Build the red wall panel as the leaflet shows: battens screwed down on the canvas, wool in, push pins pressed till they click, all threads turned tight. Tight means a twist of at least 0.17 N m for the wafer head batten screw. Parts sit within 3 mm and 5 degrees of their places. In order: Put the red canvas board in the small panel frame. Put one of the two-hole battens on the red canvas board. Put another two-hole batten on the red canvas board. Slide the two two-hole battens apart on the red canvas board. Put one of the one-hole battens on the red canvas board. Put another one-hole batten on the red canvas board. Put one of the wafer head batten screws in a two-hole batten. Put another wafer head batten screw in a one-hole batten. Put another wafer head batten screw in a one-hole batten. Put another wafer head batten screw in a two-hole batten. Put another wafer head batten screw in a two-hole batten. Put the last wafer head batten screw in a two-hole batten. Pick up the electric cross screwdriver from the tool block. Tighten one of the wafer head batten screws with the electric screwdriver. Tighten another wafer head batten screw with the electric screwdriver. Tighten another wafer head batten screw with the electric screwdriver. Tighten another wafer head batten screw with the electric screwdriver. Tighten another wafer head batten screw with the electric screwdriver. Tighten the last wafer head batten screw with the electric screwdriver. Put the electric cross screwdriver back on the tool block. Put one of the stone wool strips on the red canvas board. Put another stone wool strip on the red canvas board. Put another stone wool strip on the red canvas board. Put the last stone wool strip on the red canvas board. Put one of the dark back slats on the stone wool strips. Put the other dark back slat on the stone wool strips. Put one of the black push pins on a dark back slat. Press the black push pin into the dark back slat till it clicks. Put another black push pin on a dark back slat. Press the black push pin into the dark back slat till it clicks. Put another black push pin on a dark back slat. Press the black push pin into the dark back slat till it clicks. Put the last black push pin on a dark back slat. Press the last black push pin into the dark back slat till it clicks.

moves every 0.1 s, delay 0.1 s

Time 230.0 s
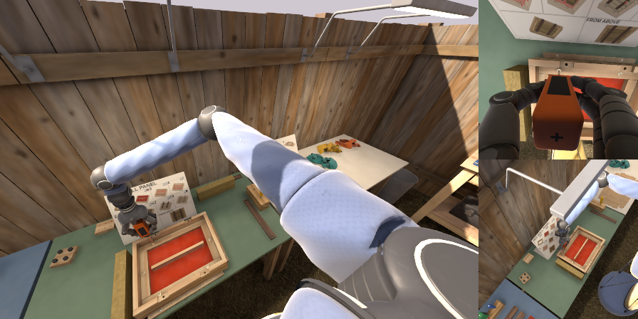C537 R385687350500600500587500549036t500471676i515529677m485529677e481558377

R500504499
R500504499
hold
R501505498
hold
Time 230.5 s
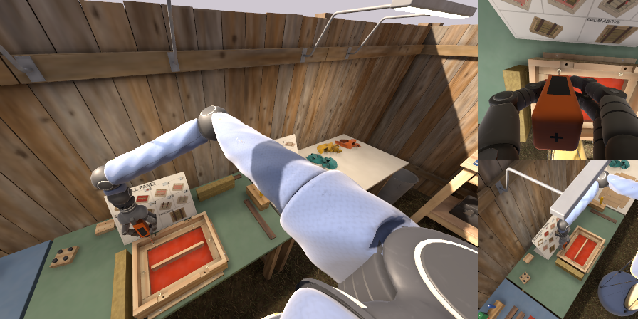C537 R385687350500600500587500549036t500471676i515529677m485529677e481559377

hold
R500505499
hold
hold
R501505498
